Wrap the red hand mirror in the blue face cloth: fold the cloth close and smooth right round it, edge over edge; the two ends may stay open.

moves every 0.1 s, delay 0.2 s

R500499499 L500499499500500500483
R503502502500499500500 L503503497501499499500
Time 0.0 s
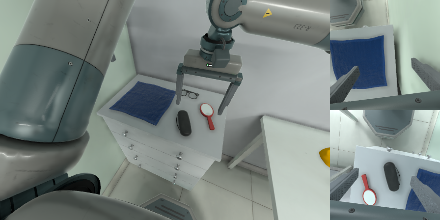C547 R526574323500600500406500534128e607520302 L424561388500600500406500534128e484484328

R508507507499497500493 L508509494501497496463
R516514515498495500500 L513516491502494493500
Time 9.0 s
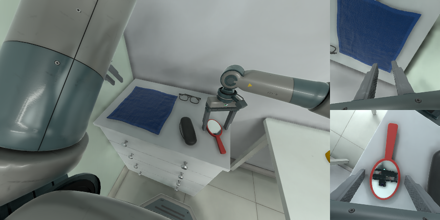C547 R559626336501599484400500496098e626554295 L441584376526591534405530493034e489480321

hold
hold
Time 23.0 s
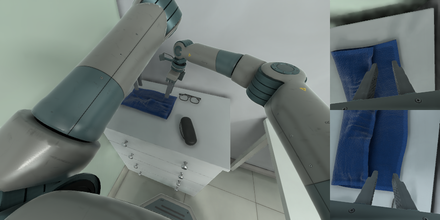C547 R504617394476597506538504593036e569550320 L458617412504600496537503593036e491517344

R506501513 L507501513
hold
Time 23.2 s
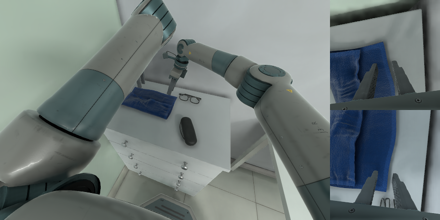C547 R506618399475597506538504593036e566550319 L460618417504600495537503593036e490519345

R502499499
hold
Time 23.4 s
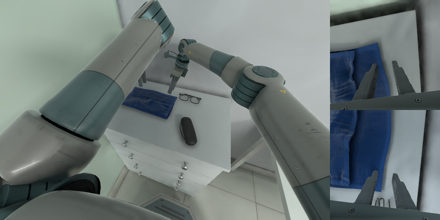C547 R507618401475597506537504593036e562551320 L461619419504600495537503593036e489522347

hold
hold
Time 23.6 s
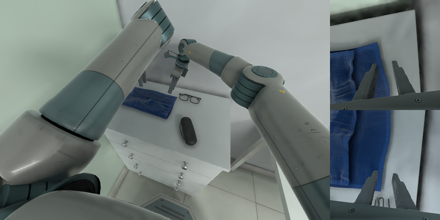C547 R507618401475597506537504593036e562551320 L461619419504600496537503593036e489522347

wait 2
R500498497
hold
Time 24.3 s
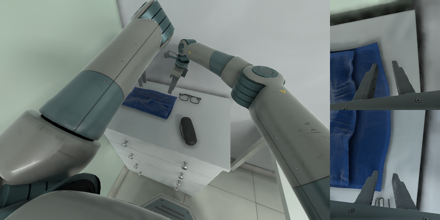C547 R507618401475597506538504593036e562551320 L461619419504600496537502593036e489522347

R500506495 L499505494
R500512493 L498511492499499500500e497506503
R499515492501499500500 L497514491
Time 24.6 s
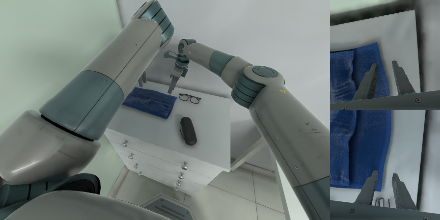C547 R507618401475597506538504593036e562551320 L461619419504600496537502593036e489522347

R500515493 L497515492
R500514495 L498514494
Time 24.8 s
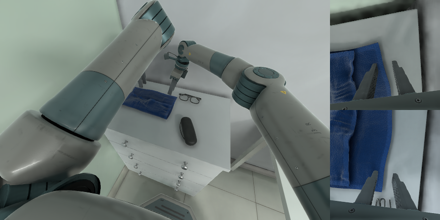C547 R507620400475597506538504593036e563552320 L461621418504600496537503593036e489522347

R500511497 L500511496
R500508498 L500508498
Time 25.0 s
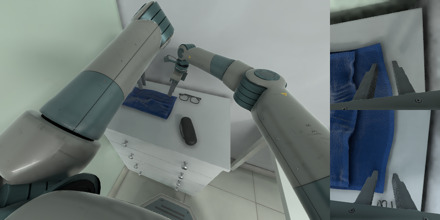C547 R506623399475597507537503593036e565554320 L460623417504600495536503593036e489523347

R500504498 L500504499
R501502498500500500487 L500501499500500500487
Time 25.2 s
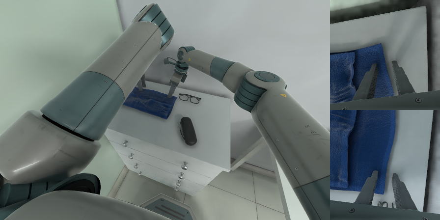C547 R506626399475597507537503593036e565556320 L460626416504600495536503593036e489524348

R500502496 L500502497
R499502495500500500487 L499502495500500500487
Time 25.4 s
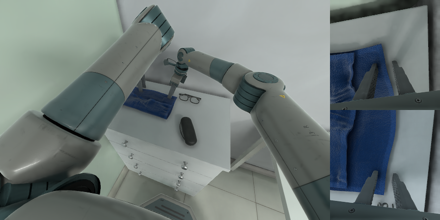C547 R506626399475597507537503593036e565556320 L460627417504600495536503593036e489525348

R498502493 L498502493
R498502492500500500494 L498502493500500500494
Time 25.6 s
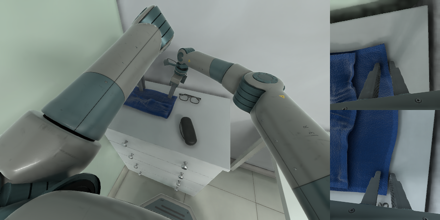C547 R506626399475597507537503593023e565556320 L460627417504600495536504593023e489525348

R498502491500500500494 L498502492500500500494
R499502492 L498502492
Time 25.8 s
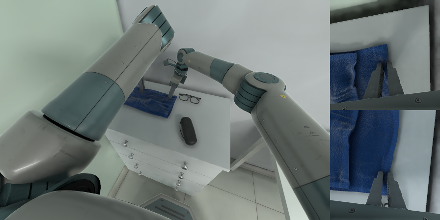C547 R506626398475597507537503593011e566556320 L459627416504600495536503593012e489524348

R499502494 L498502493
hold
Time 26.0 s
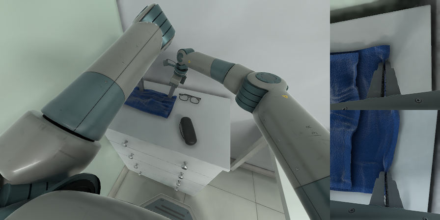C547 R505626397475597507537503593004e567556320 L459627415504600495536503593005e489524347

L499503497500500500490
hold
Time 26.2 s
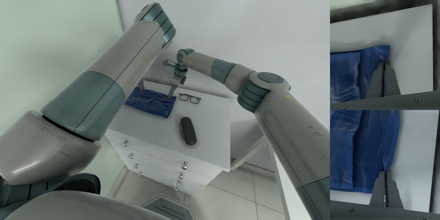C547 R505626396475597507537503593004e568556320 L459627414504600495536503593005e490523347

hold
R499494496 L498494496
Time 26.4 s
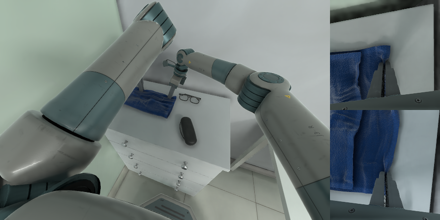C547 R505626396475597507537503593004e569556320 L459627414504600495536503593004e490523347

R498484492 L497484493
R495468486500500499500 L495469487501499500500
R493455478500500498500 L493456479502499500500
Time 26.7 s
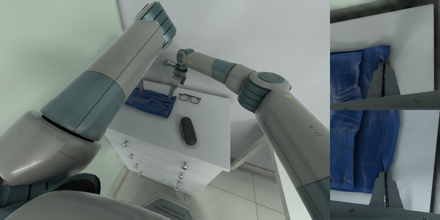C547 R505625396475597507537503593004e569555320 L459626413504600495536503593004e490523347

R490451468499500496500 L489451469504499500500e508458478
R486457458499500496500e509465497 L485456459504499499500
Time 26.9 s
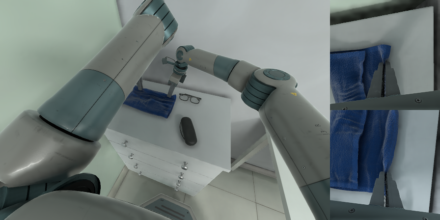C547 R504620393476597507537503593004e570553319 L458621411504600496536503593004e491519344

R482469450499500495500e509469496 L481469452505499499500
R480482445499500494500e507475496 L479482447504499499500
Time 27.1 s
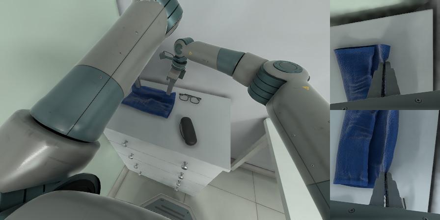C547 R502612388478597507537502593004e572547319 L456613406504600498536500593004e493512341

R479499443499500494500 L479497445504499500500
R480513445499500494500 L479511446504499500500
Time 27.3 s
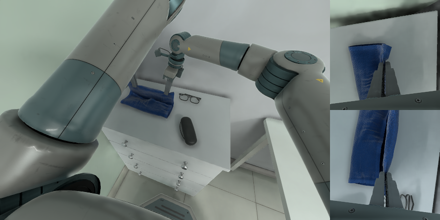C547 R499607380481598507537501593004e575541318 L452608398505600501535497594004e494504336

R484527453499500495500 L482524454
R489534463499499496500 L486532464
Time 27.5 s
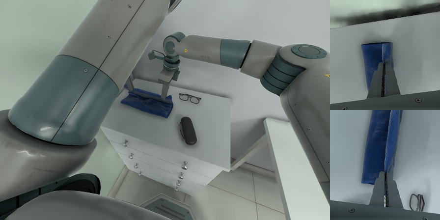C547 R495607371484599507537500593004e576537318 L449607389506600504534494594004e495498332

R493533475499499497500 L490531476501500501500
R497527485499500498532 L494526485501500501532
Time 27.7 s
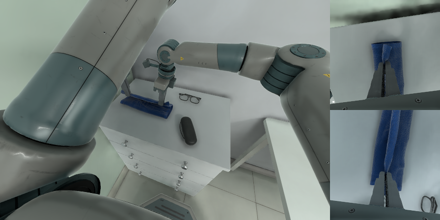C547 R492613362488599506537499593004e575538318 L445613380506600506534492594004e494496331

R499515492 L497515492
R500506495
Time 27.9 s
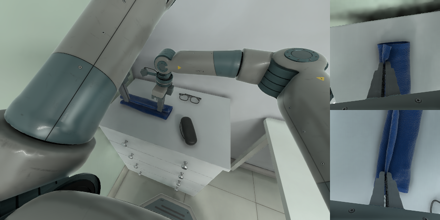C547 R491618358489599506537499593004e575540318 L444618377506600506534492594024e493497332

hold
hold
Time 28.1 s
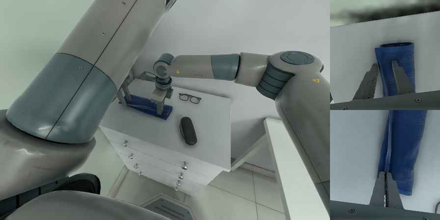C547 R491620358490599506537499593004e574541318 L444620376505600507534492594036e493498333

L501499499
hold
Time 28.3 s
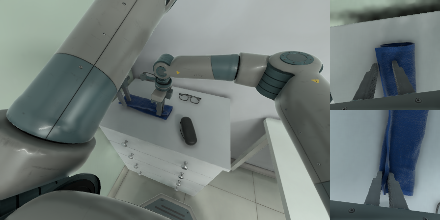C547 R491620358490599506537499593031e574541319 L444620376505600507534492594036e493498333

hold
hold
R501499499
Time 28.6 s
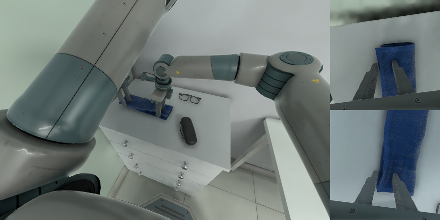C547 R491620358490599505537499593036e574541319 L444620376505600507534492594036e493498333

R501499500
hold
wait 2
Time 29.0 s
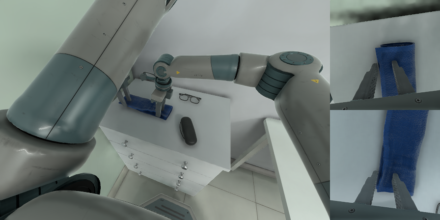C547 R491620358490599505537499593036e574541319 L444620376505600507534492594036e493498333

R499490494 L499489494e497493497
R497479490500500500515 L497478489501500500515
R495463484 L495463484
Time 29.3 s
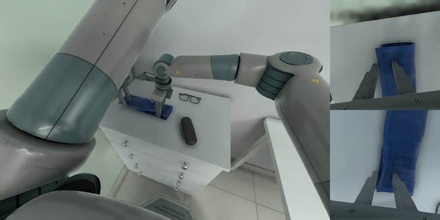C547 R491620358490599505537499593036e574541319 L444620376505600507534492594036e493498333

R494453481501499500524 L494454481501500499516
R494455483 L494455483
